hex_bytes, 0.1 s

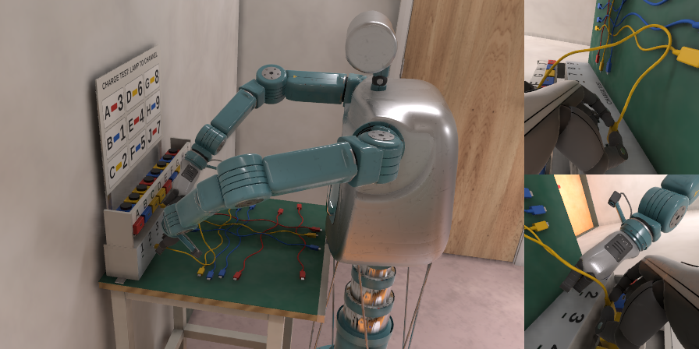R -225 701 1221, -57 82 5, -11 -1 -99, 4, tips 18 33 107, 18 59 108, 6 45 62. L -235 796 1168, -56 82 12, -22 -1 -97, 4, tips 18 -33 107, 19 -59 108, 7 -45 62. Base. Camera 847, 2 43 90, 100 -5 0

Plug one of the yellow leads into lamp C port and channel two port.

7FB7FD803800800800FFF800800800800800800800800800800800800800800800FFF800800800800800800800800800800800800
